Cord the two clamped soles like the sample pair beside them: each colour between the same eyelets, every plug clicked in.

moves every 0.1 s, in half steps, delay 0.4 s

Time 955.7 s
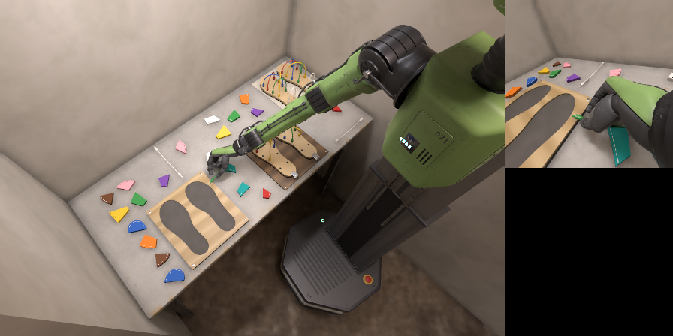C560 R470772395469575442414504551007t515532625i515563626m507544574r490540566e561688418

hold
Rt500505500i501495500
hold
Rt500505500i501494500
Rt500505500i500494500
Rt500505500i500495500
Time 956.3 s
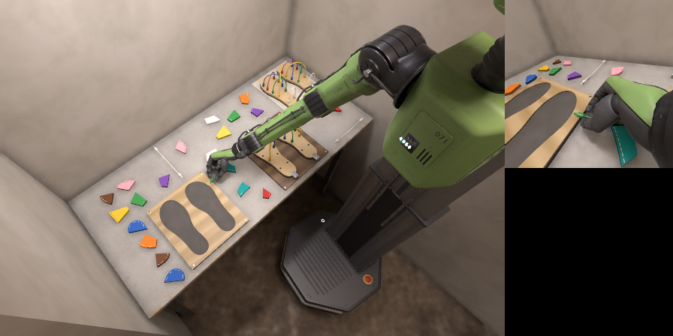C560 R470773394469576442414503551006t515532625i515563626m507544574r490540566e560689416

Rt500505500i501494500
Rt500505498i501494498
Rt501511496i502489496m500500497r500500498
Rr500500497
Rm500500497
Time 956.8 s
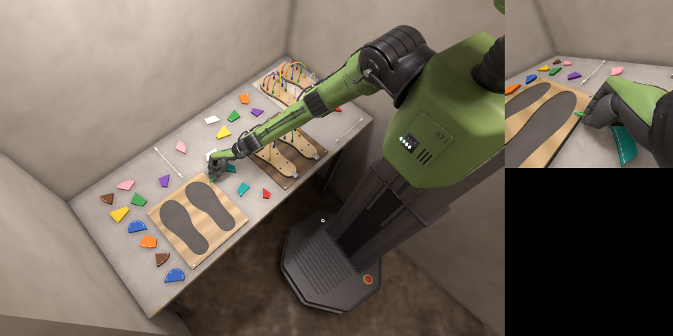C560 R470773394469575442414503551000t515538625i516556626m507544574r490540566e560689416

Rt500510497i501490497m500500497r500500497
Rm500500497r500500497
Rm500500497
Rm500500497r500501498
hold
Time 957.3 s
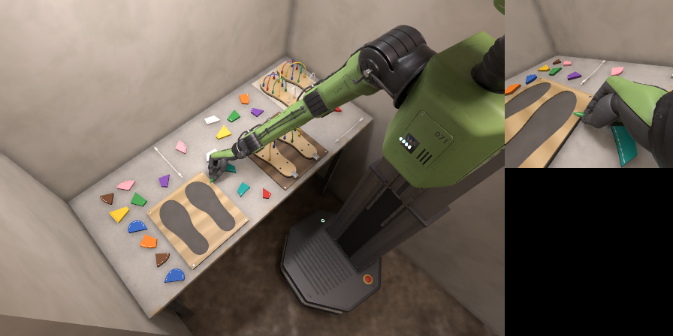C560 R470773394469576442414503551000t516539625i517554626m507544571r490540563e560689416

Rt500509497i501492497m500500499
Rt500503499i500498499m500500503r500500502
Rt500497499i500505499m500500506r500499505
Rt500495499i499506499m499500506r500499506
Rt500494499i499507499m499500505
Rt500496500i499504500
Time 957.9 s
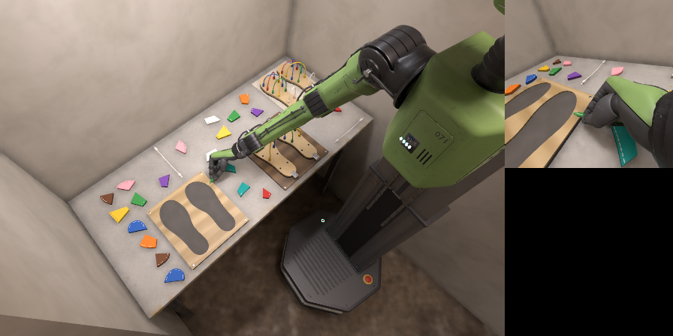C560 R470773394469575442414503551000t515538625i516554626m507544567r490542560e560689416

Rm500500501
hold
hold
hold
R500502500
